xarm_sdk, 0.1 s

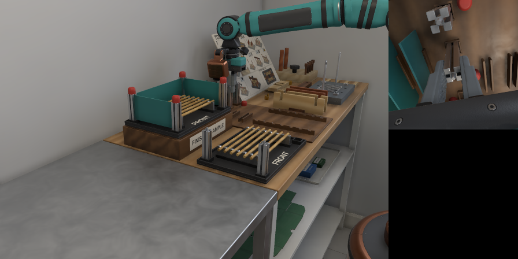R 745 265 85, 0 0 -100, -98 -22 0, 19. Base. Camera -117 1295 439, 67 -65 -36, -70 -71 -1
arm.set_servo_cartesian([745.3, 265.4, 84.6, 179.9, 0.3, -77.3])
arm.set_gripper_position(149)
base.move(0.0, 0.0, 0.0)

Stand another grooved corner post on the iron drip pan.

arm.set_servo_cartesian([744.5, 266.0, 116.9, 179.9, 0.3, -77.3])
arm.set_gripper_position(2)
